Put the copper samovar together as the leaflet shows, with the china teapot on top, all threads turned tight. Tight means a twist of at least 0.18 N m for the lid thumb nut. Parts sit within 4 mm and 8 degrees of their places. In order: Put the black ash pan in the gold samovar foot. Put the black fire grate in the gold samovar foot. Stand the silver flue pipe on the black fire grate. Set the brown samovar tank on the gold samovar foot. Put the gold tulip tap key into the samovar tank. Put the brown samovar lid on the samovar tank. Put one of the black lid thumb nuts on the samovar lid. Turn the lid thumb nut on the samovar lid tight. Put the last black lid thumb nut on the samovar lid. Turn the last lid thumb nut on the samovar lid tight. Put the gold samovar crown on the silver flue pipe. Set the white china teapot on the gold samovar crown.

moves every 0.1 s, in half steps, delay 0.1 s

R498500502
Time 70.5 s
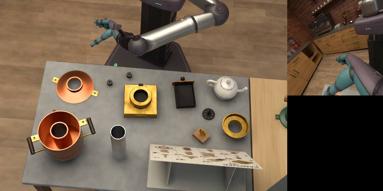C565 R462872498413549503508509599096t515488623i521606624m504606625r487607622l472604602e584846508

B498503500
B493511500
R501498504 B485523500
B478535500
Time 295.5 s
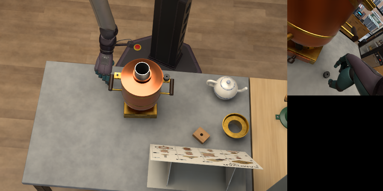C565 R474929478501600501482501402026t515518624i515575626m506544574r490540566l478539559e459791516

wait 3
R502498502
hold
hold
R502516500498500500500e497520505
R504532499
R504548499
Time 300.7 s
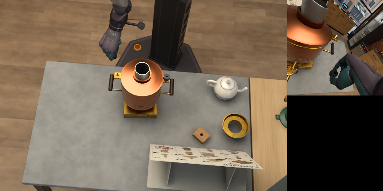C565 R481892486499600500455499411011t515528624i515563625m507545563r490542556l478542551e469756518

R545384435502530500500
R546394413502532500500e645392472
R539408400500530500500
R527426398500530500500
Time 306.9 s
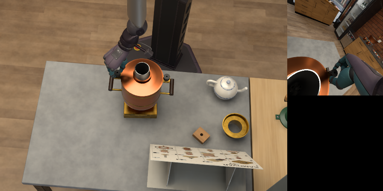C565 R486876454500600500425500434011t515528624i516563625m507545563r490543556l478542551e502740500

R502500502500502500500
R502500502500510500500
R502500502500526500500
R500500502500550500500t504515496i501485495
R500500500500574500500e543512468
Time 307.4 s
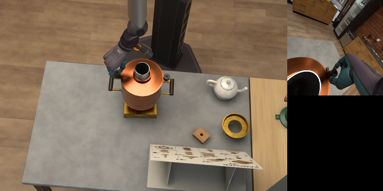C565 R486876454500600500422500437011t515528624i516563625m507545563r490543556l478542551e503740499

R500500500500600500500e527522469
R498500502500622500500
R501500504500636500500e483548471
R501500506502642500500
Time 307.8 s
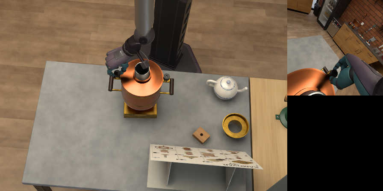C565 R485876453499600499403499477011t515528624i515563625m507545563r490543556l478542551e508742495

R503500508502644498500
R503500508502646498500
R503500508502646498500
R503500506500646498500
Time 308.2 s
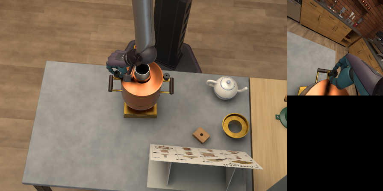C565 R485876454499600499413499549011t516527624i515562625m507545563r490543556l478542551e504751491

R503500506500646498500
R503500506500644498500e421572510
R501500506500632498500e401572528
R501500504502612498500e394572541
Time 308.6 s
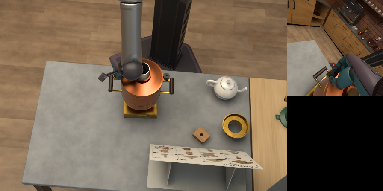C565 R486876454498600499470500595011t517527624i515562625m507545563r490543556l478542551e497760489

R499500504502578498500
hold
hold
hold
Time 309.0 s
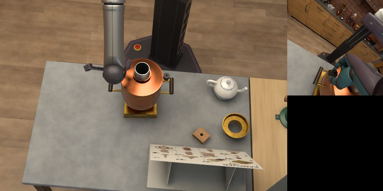C565 R486876454499600500518500598011t516527624i515562625m507545563r490543556l478542551e484769493

hold
hold
R501500504500498500500t501511497i501490497
R501500504500494500500t500504499i500496499
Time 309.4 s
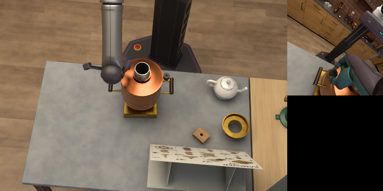C565 R486876454499600501521500598011t516527624i515562625m507545563r490543556l478542551e483769494

R501500504500484500500t500499500i500501500
R501500504500466500500t500497500i500503500
R500500502500432500500t500497500i500504500
R500500502500398500500
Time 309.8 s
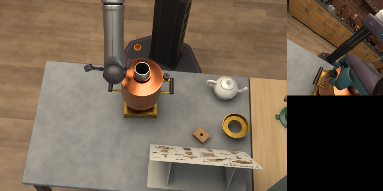C565 R486876454499600501511499599016t516524624i515564625m507545563r490543556l478542551e484769494

R502498502500374500500t500499500
R502496502500362500500i500502500
R500496502500356500500t500501500i500502500m500499505r500500503l500499501
R500496500500354500500t499501500i500502500m500498507r500500504l501498505
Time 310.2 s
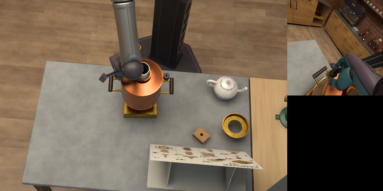C565 R486876454500600500450500587018t516523624i515568625m507545563r490543556l478542551e489763492

R500498500500354500500m500498508r500499504l500498504
R502498502500354500500i500501500m500500506r500496505
R502498502500354502500r500497504l501498503
R503498504500354502500m500500502r500499504
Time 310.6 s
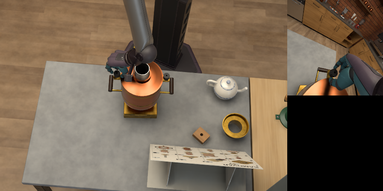C565 R486876454500600500404500528018t515524624i515570625m507543572r490540562l478539555e492754495

R503498504500354500500m500500502r500500502
R503498506502354500500r500500502l500500501e470460558
R503498508502354498500
R503498508502356498500l500501501
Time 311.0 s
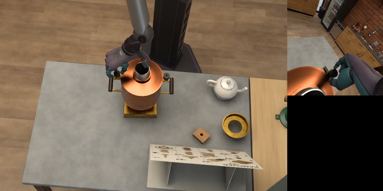C565 R486876453499600500412499453018t515524624i515570625m507543574r490540565l479538558e492746501

R503498508500364498500
R501500508500376498500l500501501
R499500508500412500500
R495498507498448500500
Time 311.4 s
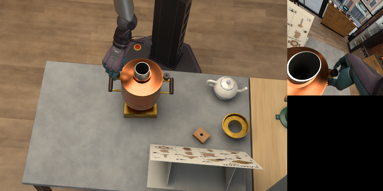C565 R486876454499600501464501407018t515524624i515570625m507543574r490540566l479539559e481744513

R497498505l500500501
hold
hold
hold
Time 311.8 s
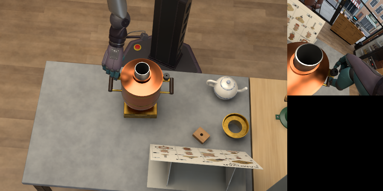C565 R486876454499600500479500402018t515524624i515570625m507543574r490540566l479539560e475746519

Rt500504500i500496500
R498498498500502500500
Rt500504500i500498500
R498500498500506500500t500504500i500501500
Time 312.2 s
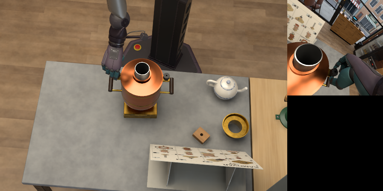C565 R486876454499600500478500402014t515527624i515568626m507543574r490540566l479539560e475746519

R498500500500518500500e511498484
R500500500500538500500t500503500
R500498500500572500500t500502499i500495499
R502498500500604500500t500508498i501489498m500500497r500501498l500501498e585486418
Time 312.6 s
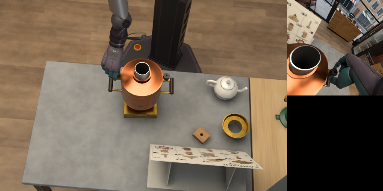C565 R485876454500600500468500405012t515529624i515569626m507543574r490540566l479539560e477746517

R500498500498628500500t501514496i502484496r500500497l501500497
R500498502500640502500t503516495m500500497l501500497
R501498504500644502500t504518495m500500497r500500497l501501497e572522422
R501498506502646502500t505518495m500500497r500500497l501500497
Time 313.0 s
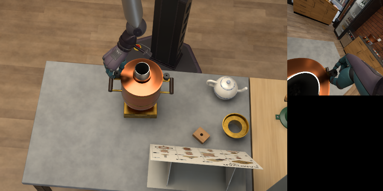C565 R485876453500600499418500443010t513528624i516563625m507543571r490540563l479539557e489744506

R503500508502648502500t504517496m500500497r500500497l500500498
R503500508502648500500t505517496m500500497r500500497l500500498
R503500508502648500500m500500497r500500497l500500498
R503500506502648500500
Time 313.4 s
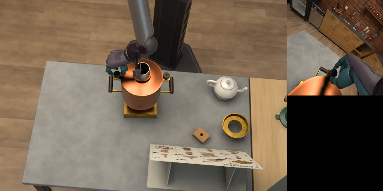C565 R485876453499600499401499516010t513528624i516563625m507543567r491540559l479540554e495749497

R501500506502648500500m500500497r499501498l500501498
R501500506502648500500
R501500506500648500500
R501500506500646500500t505517495m500501499r500502499l500501499
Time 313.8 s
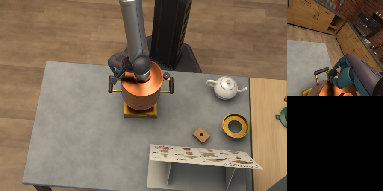C565 R486876453499600500440500580010t514528624i516563625m507544564r490541557l479541552e493759492

R499500506500638498500
R499500504500622498500e439556521
R499498504500588498500
hold
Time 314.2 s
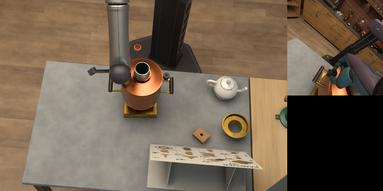C565 R486876454499600500505500600010t514529624i516564625m507544563r490542556l478541551e487767492

R497498505
hold
hold
hold
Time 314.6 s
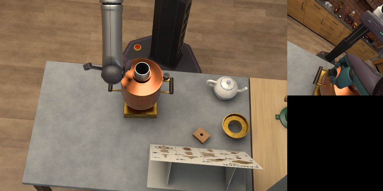C565 R486876454499600500520500598010t515529624i516564625m507544563r490542556l478541551e483770494

Rt503513497i501491498
R497500505500496500500t501504499i500497499
R497500505500484500500t500499500i500501500
R497500507500466500500t500497500i500503500
R497500505500432500500t500497500i500503500
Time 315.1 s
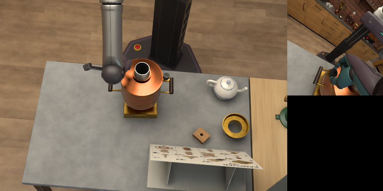C565 R486876454499600500517500599013t514527624i516565625m507544563r490542556l478541551e483770494

R499498504500398500500t501498500
R500498502500372500500i501500500
R500498502502360502500
R500498500502356502500i500499500
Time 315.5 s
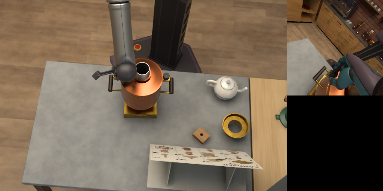C565 R485877454500600500467500594017t515524625i516568625m507544563r490542556l478541551e486766493

R500498500502354502500
R500496500500354500500
R500498502500352500500
R502498502500352500500t500499500i500501500m500499503r500499502l500499501
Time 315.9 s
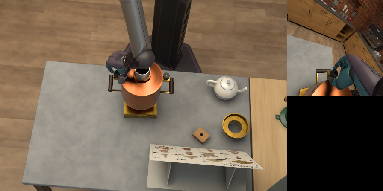C565 R485877454499600500411499546016t515524624i516567625m507544563r490542556l478541551e491757494

R504498501500354500500m500499505r500500503l500500503
R505498503502354500500r500500503e484450549
R505498503502354500500i500501500r500500502l500500502
R503498506502354500500m500500503r500498503l500500502
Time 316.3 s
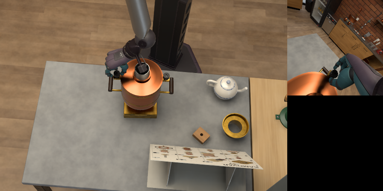C565 R485876453499600500404499471017t515523625i516568625m507543568r490542559l478541554e491748500

R505498507500354498500r500498503e427486584
R506500509500362498500r500500502e411502595
R504500510500374498500r500500501l500499501e404516598
R499500508500410500500m499500502r500500502
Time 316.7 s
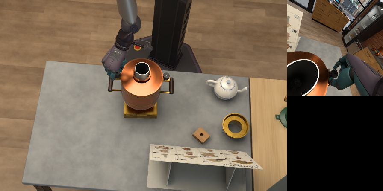C565 R486876453499600501450500414018t515523625i516569625m507543570r490540562l478541555e483745510

R497498507i499501500m499500503l500500502
Rr500500502l501500502
R500498502500492498500m500500502r500500502
Rl501498502
